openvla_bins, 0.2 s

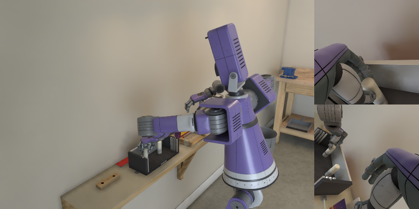R 221 40 1774, -32 82 47, -93 -18 -32, 44, tips 15 17 124, 24 76 125, 6 76 125, -10 40 66. L -68 271 1666, -17 85 50, 99 16 5, 21, tips 15 -29 124, 24 -65 125, 6 -64 125, -10 -40 59. Base. Camera 941, -3 -93 -36

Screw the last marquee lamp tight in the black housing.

128 128 128 128 128 128 117 128 128 128 128 128 128 128 128 128 128 128 128 128 128 129 114 196 168 15 128 128 128 128 128 128 128 128 128 128 128 128 128 128 128
